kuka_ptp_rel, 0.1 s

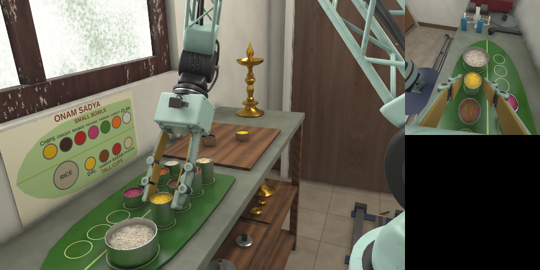R joints 29 35 128 46 48 -161, 541 -79 75, -1 62 -79, 100 1 0, 65. Torso joints 27. Base. Camera 147 457 456, 44 -83 -34, -89 -45 -5

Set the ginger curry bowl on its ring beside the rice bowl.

PTP_REL {A1 0.62, A2 -1.49, A3 -0.82, A4 -1.73, A5 0.51, A6 3.66}
